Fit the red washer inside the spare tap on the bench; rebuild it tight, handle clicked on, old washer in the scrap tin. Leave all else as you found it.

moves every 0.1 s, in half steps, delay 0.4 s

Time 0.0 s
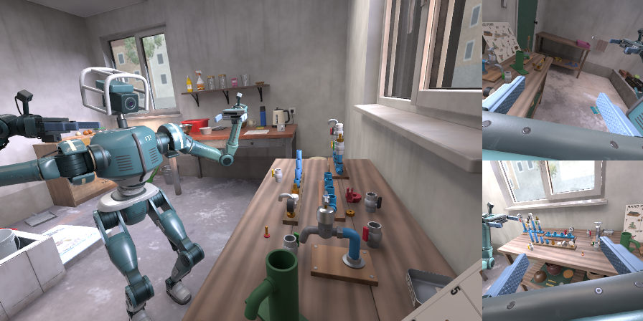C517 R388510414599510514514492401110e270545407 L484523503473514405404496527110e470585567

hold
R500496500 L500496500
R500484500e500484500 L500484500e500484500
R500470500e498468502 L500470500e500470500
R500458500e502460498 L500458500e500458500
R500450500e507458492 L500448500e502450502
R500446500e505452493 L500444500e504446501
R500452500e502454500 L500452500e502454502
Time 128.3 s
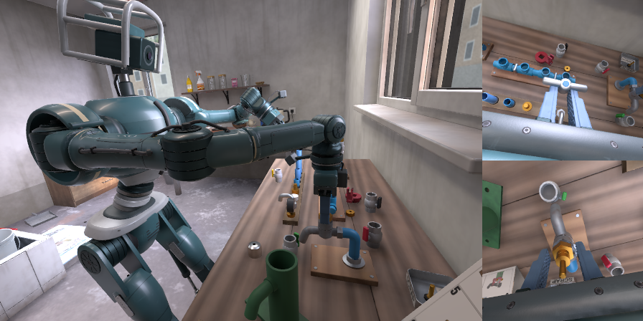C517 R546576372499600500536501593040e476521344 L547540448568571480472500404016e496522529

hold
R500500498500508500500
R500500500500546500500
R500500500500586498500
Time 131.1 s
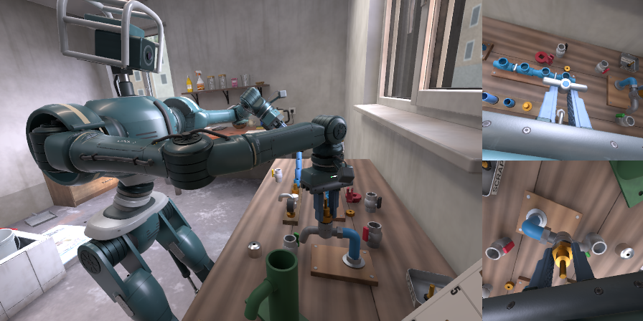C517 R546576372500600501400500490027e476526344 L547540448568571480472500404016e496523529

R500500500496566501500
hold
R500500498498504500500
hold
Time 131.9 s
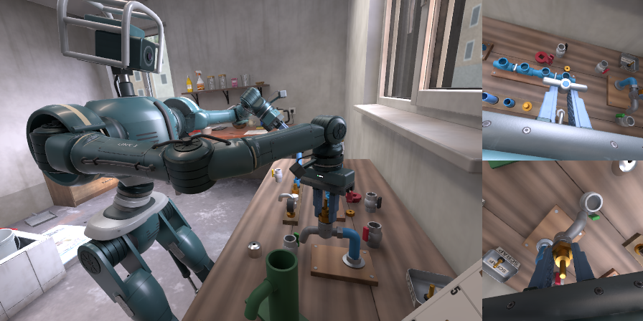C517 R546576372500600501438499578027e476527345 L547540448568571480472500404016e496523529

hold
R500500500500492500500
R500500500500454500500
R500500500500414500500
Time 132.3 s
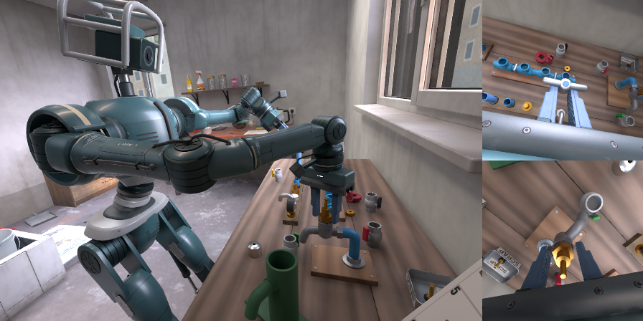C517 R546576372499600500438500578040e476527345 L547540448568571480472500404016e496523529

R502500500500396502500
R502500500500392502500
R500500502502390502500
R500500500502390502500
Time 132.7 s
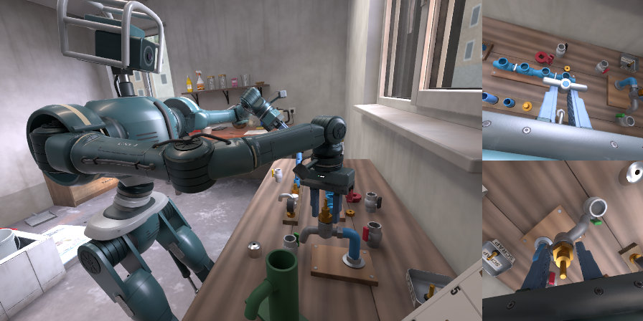C517 R546576372500600500411500546040e476526345 L547540448568571480472500404016e496523529

R502500500500390502500
R502500500500390500500
R500500502500390500500
R500500500500390502500
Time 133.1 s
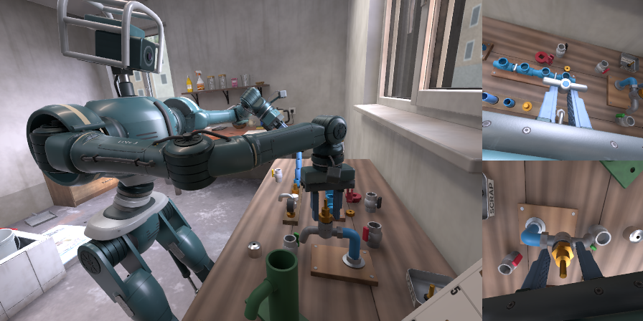C517 R546576372499600500402499478040e476525345 L547540448568571480472500404016e496523529

R500500502500390502500
R500500502502390502500
R500500500500390502500
R500500500500390502500
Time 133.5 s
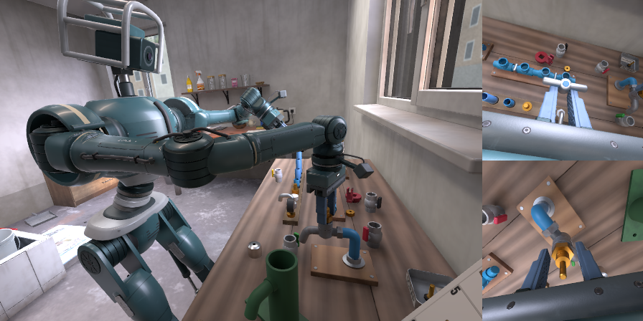C517 R546576372499600500448499415040e477524345 L547540448568571480472500404016e496523529

R500500502502390502500
R500500502502390502500
R500500500500392500500
R498500500500392500500
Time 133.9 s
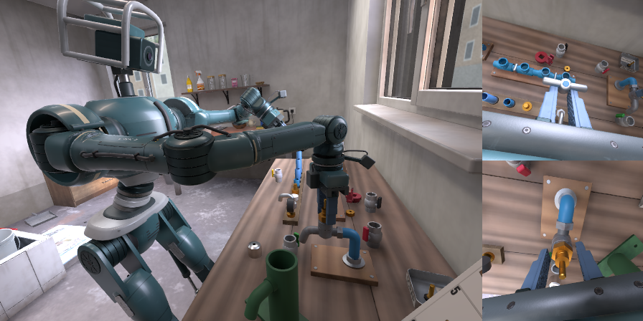C517 R546576372499600499526500403040e477523345 L547540448568571480472500404016e496523529

R498498500500390502500
R498498500500390502500
R500500500502390502500
R500502498502390502500
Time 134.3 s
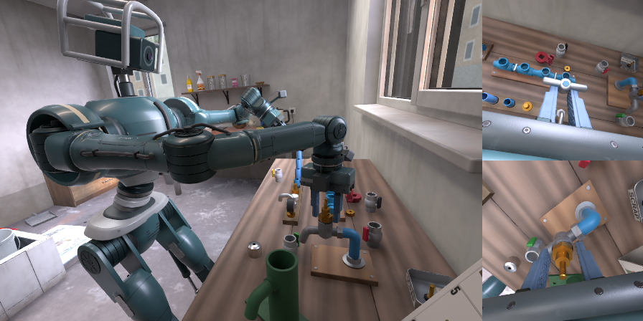C517 R546576372500600499587500451040e477523345 L547540448568571480472500404016e496523529

R500500498500390502500
R498500498500390502500
R498500500500390502500
R500500498500398502500
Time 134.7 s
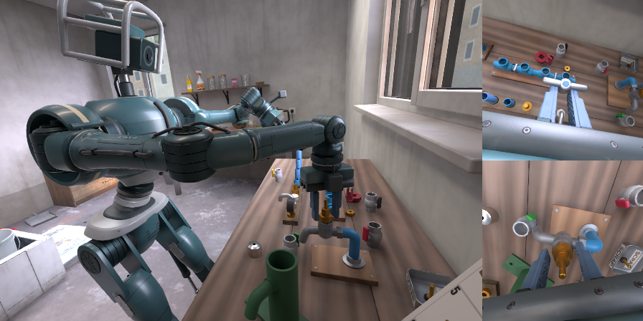C517 R546576372500600500596500530040e477522344 L547540448568571480472500404016e496523529

R500500500500436500500
R500500500500476500500
hold
hold
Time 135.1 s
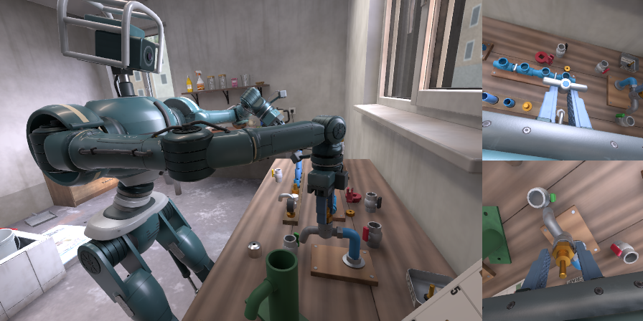C517 R546576372499600500546501589040e477521344 L547540448568571480472500404016e496523529

R500500500500500500460
hold
hold
hold
hold
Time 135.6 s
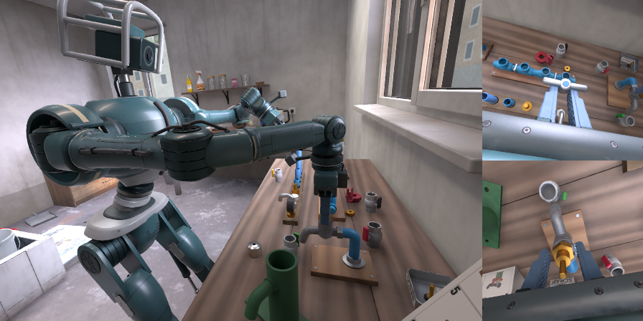C517 R546576372499600500536501593040e477521344 L547540448568571480472500404016e496523529

hold
R500500498500508500500
R500500500500546500500
R500500500500586498500
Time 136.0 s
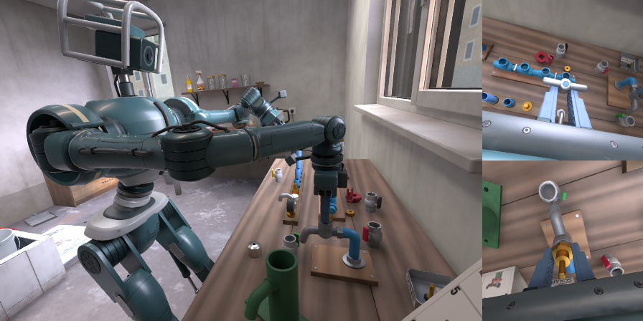C517 R546576372500600500536500593027e476521344 L547540448568571480472500404016e496523529

R500500500500606498500e500510500
R500500500498610498500
R500500500498610498500
R502500500498610498500
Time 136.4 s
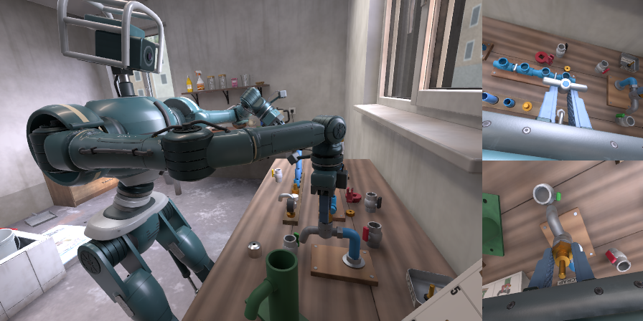C517 R546576372499600500564500577027e477522344 L547540448568571480472500404016e496523529

R502500500498610498500
R502500500498610498500
R502500500496610499500
R502500498496610499500
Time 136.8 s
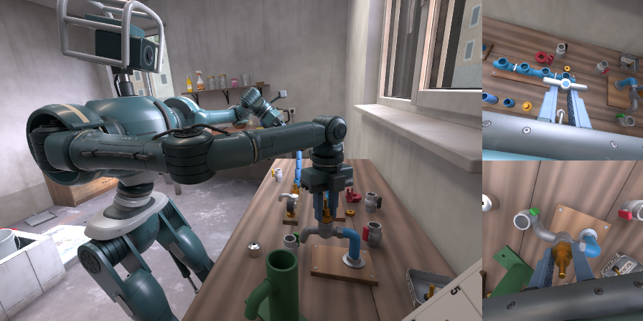C517 R546576372499600501600501507027e477523345 L547540448568571480472500404016e496523529

R502500498496608499500
R502500498496610499500
R502500498496610499500
R502500498496610499500
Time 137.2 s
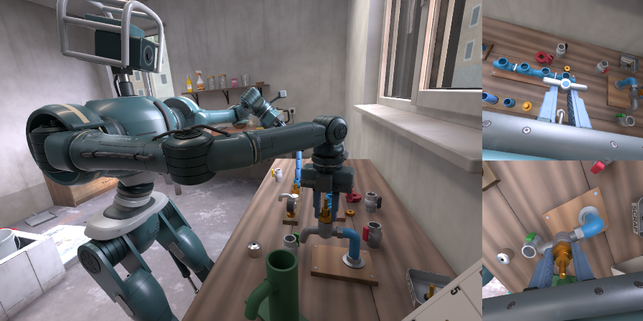C517 R546576372499600501574501433027e477523345 L547540448568571480472500404016e496523529

R502500498496610499500
R502500498496610499500
R500500498496610499500
R500500498494610499500
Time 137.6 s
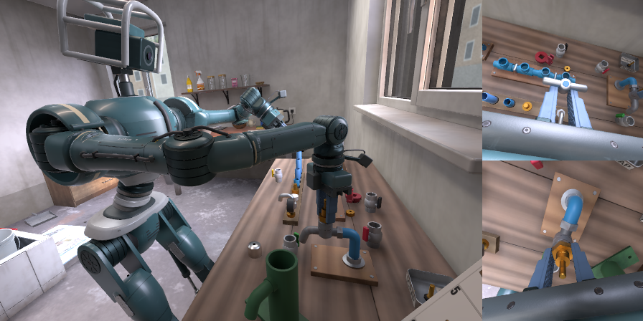C517 R546576372499600501503502400027e477524345 L547540448568571480472500404016e496523529

R500500498494610499500
R500500498496610501500
R500500498496610501500e499508506
R500500498496610501500
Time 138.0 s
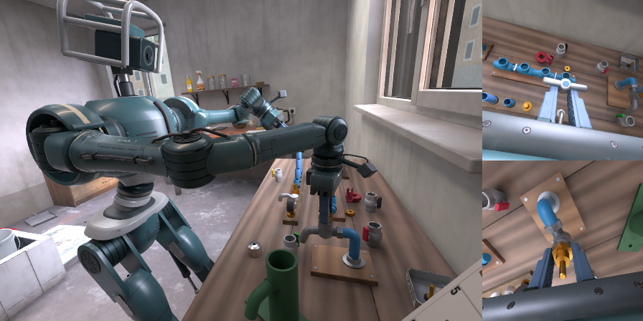C517 R546576372500600501430501428027e476525344 L547540448568571480472500404016e496523529

R500500498496610501500
R500500498496610501500
R500500498496610501500
R500500498496602501500
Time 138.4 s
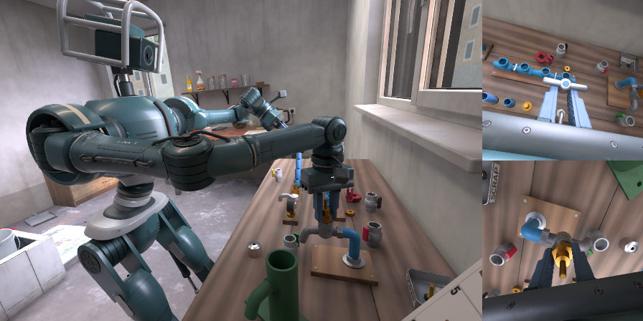C517 R546576372500600501400500501027e476526344 L547540448568571480472500404016e496522529

R500500498498566500500
hold
R500500498498504500500
hold
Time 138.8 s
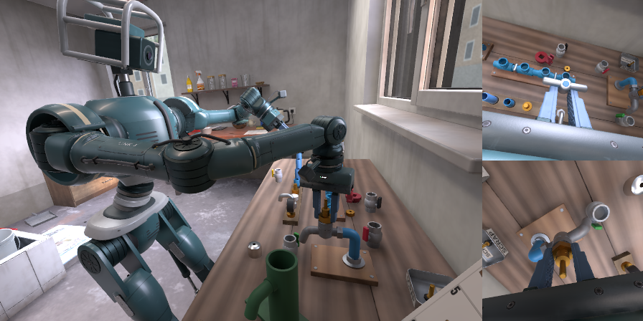C517 R546576372500600501434499575027e476527345 L547540448568571480472500404016e496522529

hold
R500500498498500500513
hold
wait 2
R500500502500492500500
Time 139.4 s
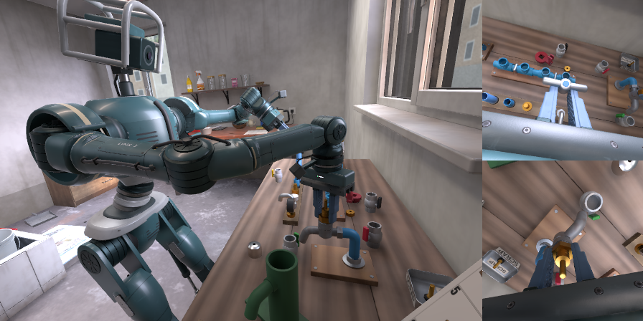C517 R546576372500600501438499579027e476527345 L547540448568571480472500404016e496522529

R500500500500454500500
R500500500500414500500
R500500500500394502500
R502500500500392502500
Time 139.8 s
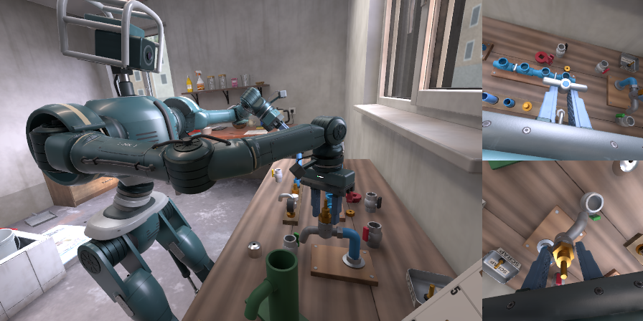C517 R546576372499600500438500578040e476527345 L547540448568571480472500404016e496522529

R502500500500390502500
R500500502500390502500
R500500502500390502500
R502500500502390500500
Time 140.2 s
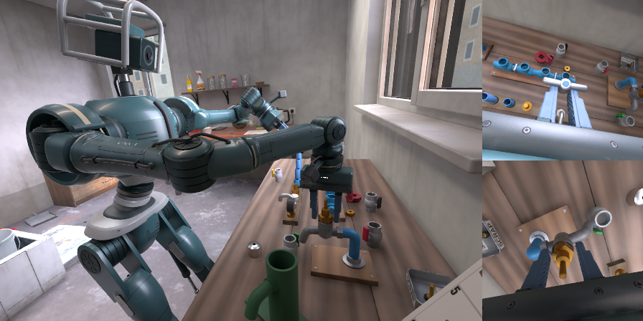C517 R546576372499600500404499528040e476526345 L547540448568571480472500404016e496522529

R502500500502390500500
R500500500500390502500
R500498502500390502500
R500500502500390502500
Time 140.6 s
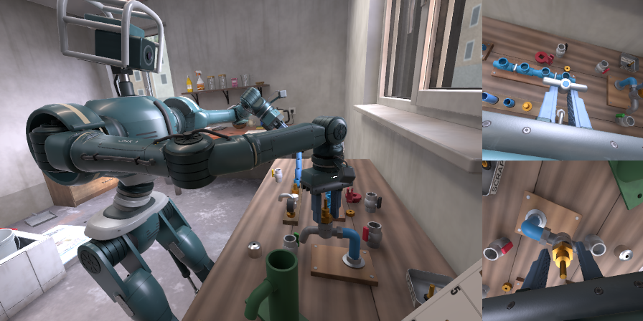C517 R546576372499600499413499450040e477525345 L547540448568571480472500404016e496522529

R500500500500390502500
R500500500500390502500
R500500502502392502500
R498500502502392502500
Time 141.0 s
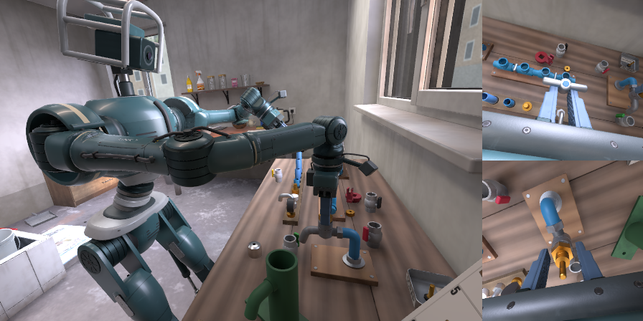C517 R547576372499600500476500403040e477524345 L547540448568571480472500404016e496522529

R498500500502390500500
R500500500500390500500
R500500500500390502500
R500500500500390502500
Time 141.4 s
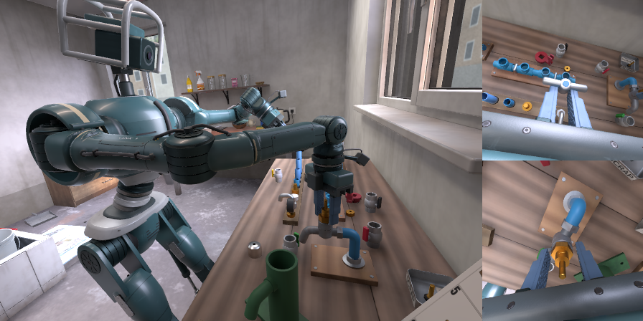C517 R546576372499600500553500415040e477523345 L547540448568571480472500404016e496522529

R498500500500390502500
R498500500500390502500
R500500498500390502500
R500500498502392502500
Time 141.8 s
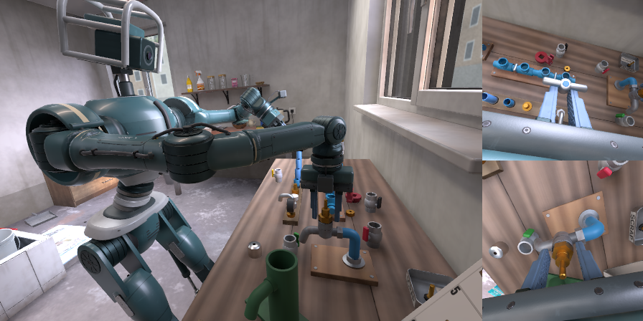C517 R546576372499600500598501480040e477522345 L547540448568571480472500404016e496522529

R500500498502392502500
R498500500500398502500
R500500500500434500500
R500500500
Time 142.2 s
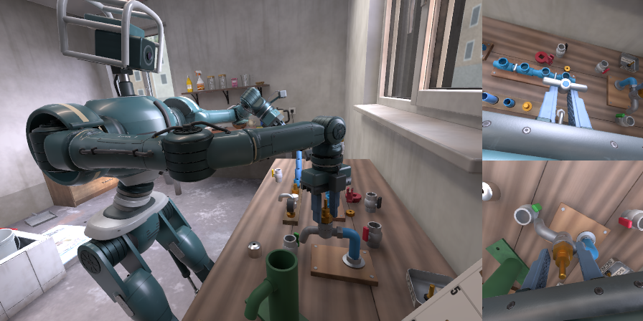C517 R546576372499600499582501557040e477522344 L547540448568571480472500404016e496522529

R500500498500496500500
hold
hold
R500500500500500500460
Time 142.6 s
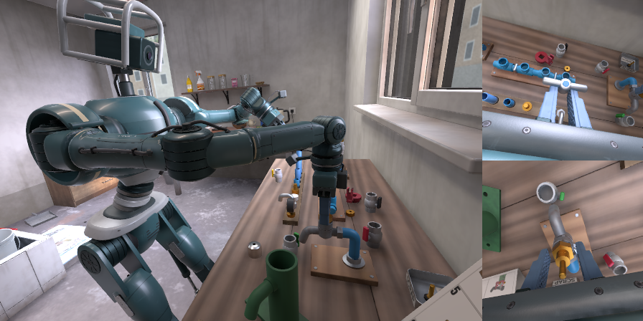C517 R546576372500600500537500593040e476521344 L547540448568571480472500404016e496522529

hold
hold
R500500500
hold
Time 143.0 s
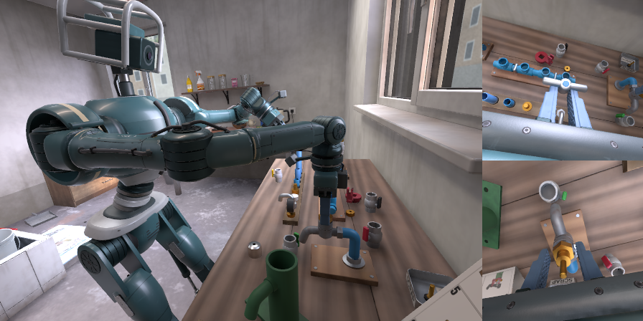C517 R546576372500600500537500593038e476521344 L547540448568571480472500404016e496522529

hold
R500500498500508500500
R500500500500546500500e500506502
R500500500498588500500
R500500500498608498500
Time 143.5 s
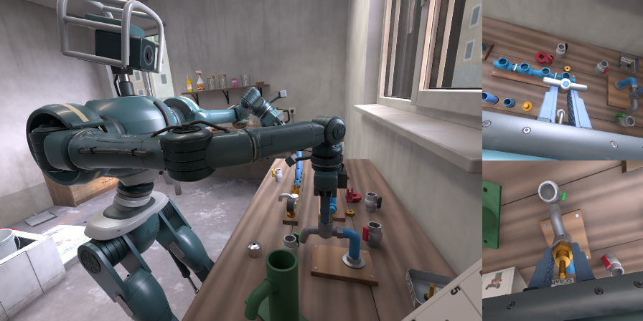C517 R546576372500600500537500593027e476521344 L547540448568571480472500404016e496522529

R500500500498610498500
R500500500498610498500
R500500500498612498500
R502500500498612498500
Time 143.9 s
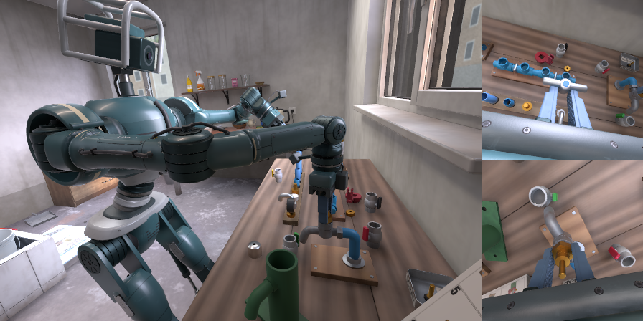C517 R546576372499600500572500570027e476522344 L547540448568571480472500404016e496523529

R502500500498612498500
R502500498496610499500
R502500498496610499500
R502500498496612499500
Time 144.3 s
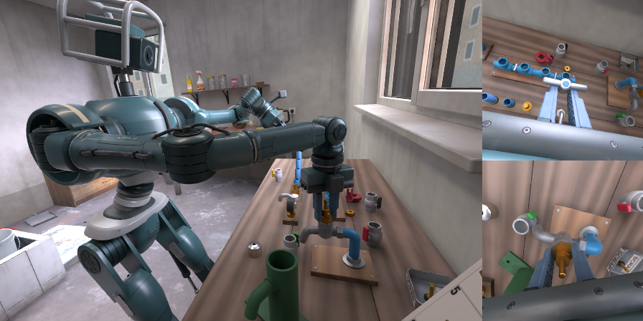C517 R546576372499600501600501495027e477523344 L547540448568571480472500404016e496523529

R502500498496612499500e499510504
R502500498496612499500
R502500498496612499500
R502500498496612499500
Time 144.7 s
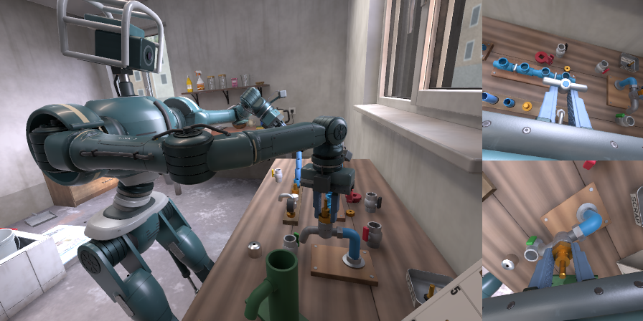C517 R546576372499600501557501418027e477523345 L547540448568571480472500404016e496523529

R502500498496604499500
R500500498496570499500
R500500498498534500500
hold
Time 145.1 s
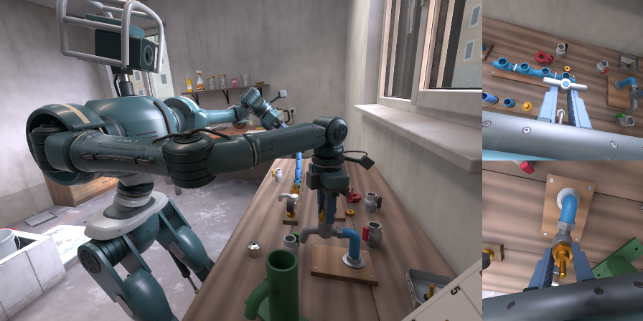C517 R546576372499600501490501401027e476525345 L547540448568571480472500404016e496522529

hold
hold
hold
R500500498498506500529
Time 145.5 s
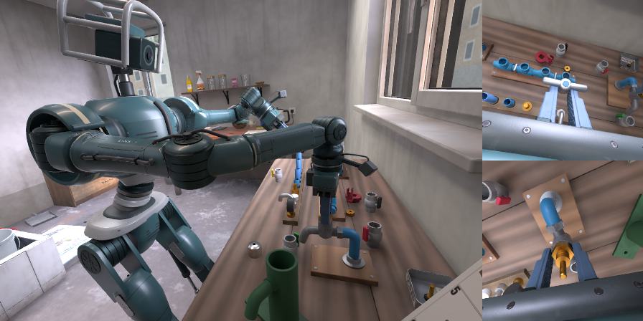C517 R547576372500600500454500411031e477525345 L547540448568571480472500404016e496522529

hold
hold
hold
hold
hold
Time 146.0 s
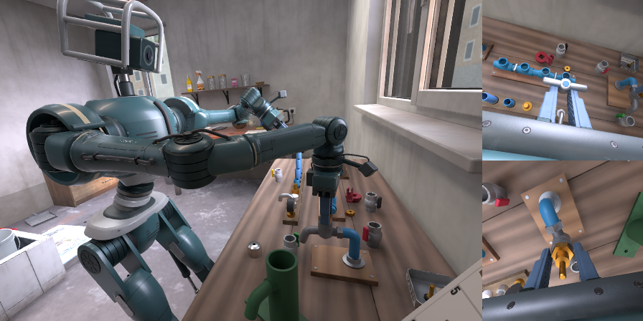C517 R546576371499600500452500412043e476525345 L547540448568571480472500404016e496522529

R500492500
R500482500
R500460502
R500438502
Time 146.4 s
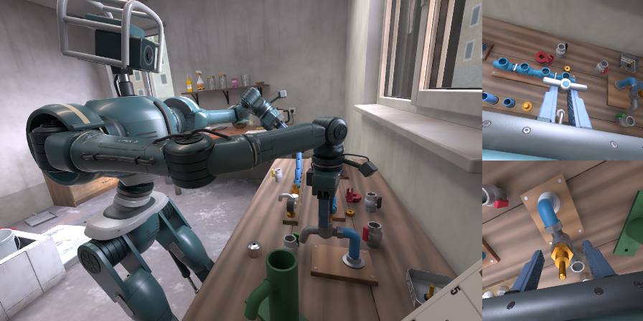C517 R546576372499600500452499413060e477525345 L547540448568571480472500404016e496522529

R493430504500498498500
R481438506502494498500
R459456511501486496500
R436476518502478491500
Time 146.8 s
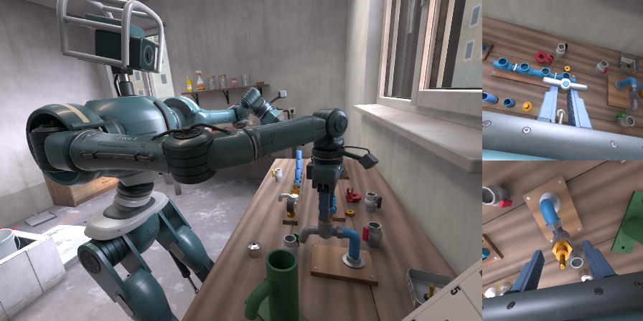C517 R547568372499600500452499413060e477521345 L547540448568571480472500404016e496522529

R417494524501474487500
R406510527501470487500
R402522530501468487500
R404534529499466488500
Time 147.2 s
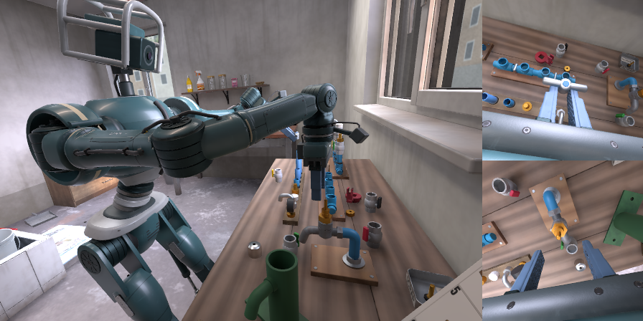C517 R538558374504600500460502408060e473518335 L547540448568571480472500404016e496522529

R412546528499468486500
R421560524497468486500
R435572521497468486500
R452580517497470488500
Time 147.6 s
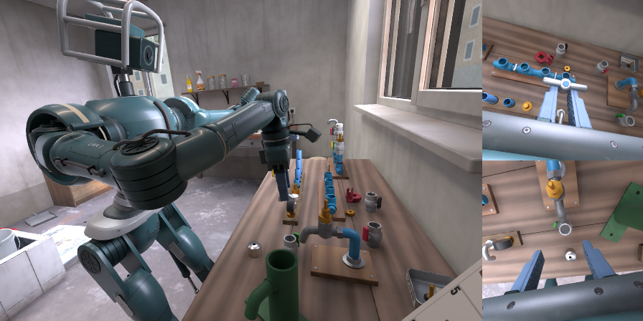C517 R518562380514599502482505402060e465524321 L547540448568571480472500404016e496522529

R468584511497474488500
R479586507495476489500
R488574503496482493500
R496552501499492496500
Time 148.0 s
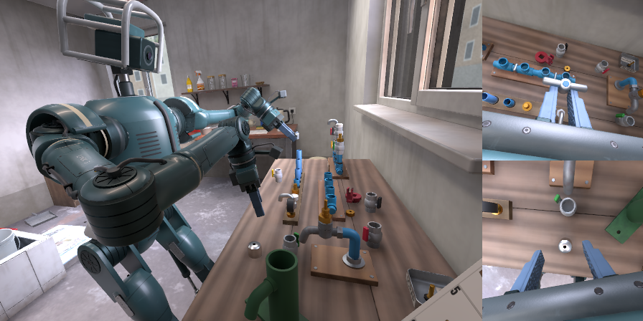C517 R504576384524597504506503400060e458532315 L547540448568571480472500404016e496522529

R500532500500498498500
hold
hold
hold
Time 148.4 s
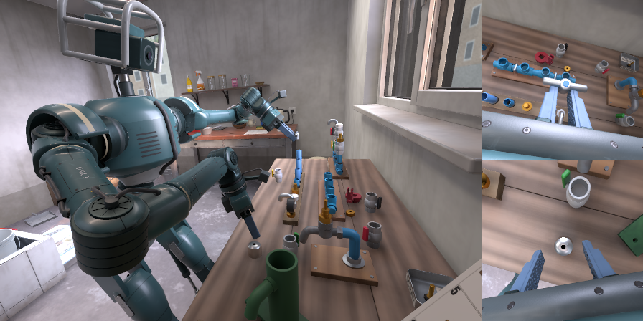C517 R502592385530595505518500402060e454540314 L547540448568571480472500404016e496522529

R500512500
R500528502
R498544502
R500552502
R498546500
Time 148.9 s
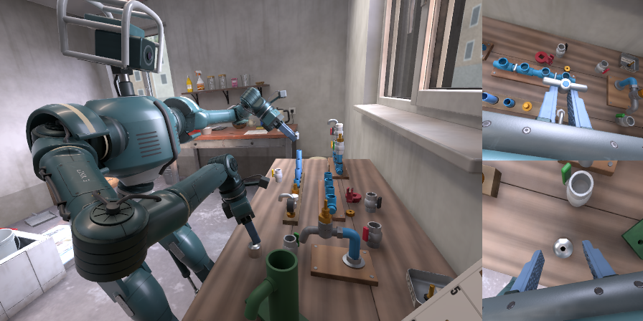C517 R502594385530595505518500402060e454541314 L547540448568571480472500404016e496522529

R500532500
R500516500
hold
hold
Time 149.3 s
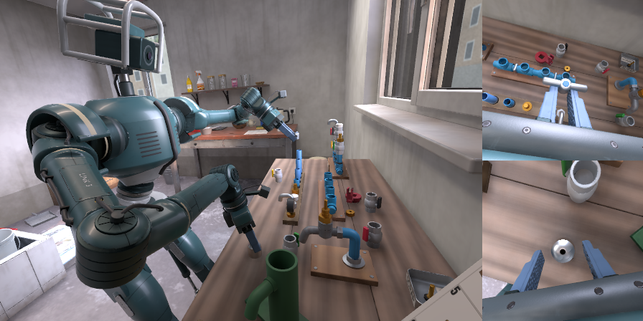C517 R502603386530595505518500402060e453546315 L547540448568571480472500404016e496522529

R500500500500500500460
R500500498500500500460
R500498498500500500460
R500498500500500500460
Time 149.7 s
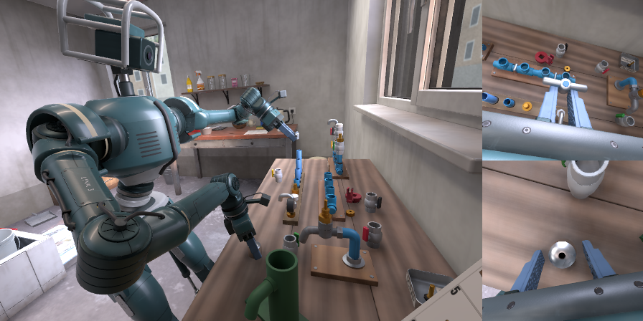C517 R502606386530595505518500402060e452547315 L547540448568571480472500404016e496522529

R502500500500500500461
hold
R500498500
R500488500
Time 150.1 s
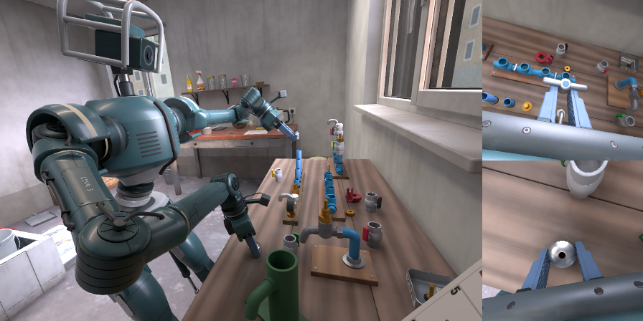C517 R502606386530595505518500402039e452547315 L547540448568571480472500404016e496522529

R500474500
R500452500
R502430500
R506412499500502500500
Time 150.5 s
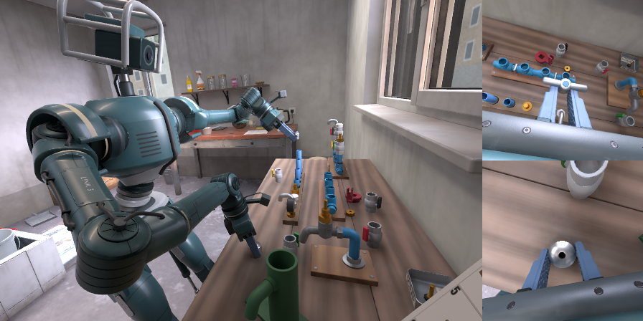C517 R502605386530595505518500402038e452547315 L547540448568571480472500404016e496522529

R509404496500506500500e520448500
R515400495500508500500
R523402493500508500500
R534406488500506500500
